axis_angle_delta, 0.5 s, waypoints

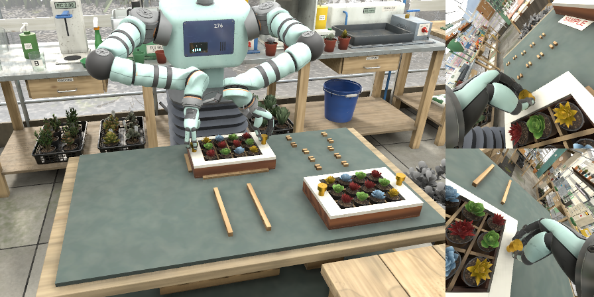R 430 -116 83, 0 1 -100, 92 -39 0, 12, tips 6 28 103, 22 53 105, 2 51 105. L 426 115 84, 0 0 -100, 23 -97 0, 12, tips 23 -25 103, 16 -54 105, 4 -44 102. Base. Camera 1549 -258 699, -85 18 -49, 21 98 0

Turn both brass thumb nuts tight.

right position: 0.2 -0.2 0.0; rotation: -0.43 -0.10 -0.90 1.4; gripper: 0.0; thumb: 0.8 1.0 -0.2; index: -0.5 -0.8 -0.2; middle: 0.2 -0.5 -0.2
left position: 0.3 0.0 0.0; rotation: 0.17 -0.01 -0.99 1.7; gripper: 0.0; thumb: -0.5 -1.1 -0.3; index: 0.0 0.9 -0.3; middle: 0.0 0.1 0.0
base: 0.0 0.0 0.0
